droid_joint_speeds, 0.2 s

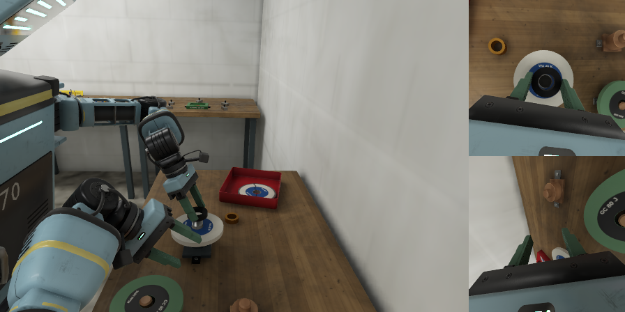R joints 76 36 -79 134 24 -89 -15, 439 -78 166, 74 19 -65, -62 -17 -76, 59. L joints 93 43 -91 122 -122 77 68, 451 135 126, 42 -11 -90, -26 -97 0, 56. Torso joints 505. Camera 499 -568 572, 7 93 -37, 100 -6 3

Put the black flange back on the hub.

[0.00, 0.00, 0.00, 0.00, 0.00, 0.00, 0.00, 0.47, -0.07, -0.01, -0.03, -0.01, -0.09, -0.04, 0.02, 0.58, 0.000]
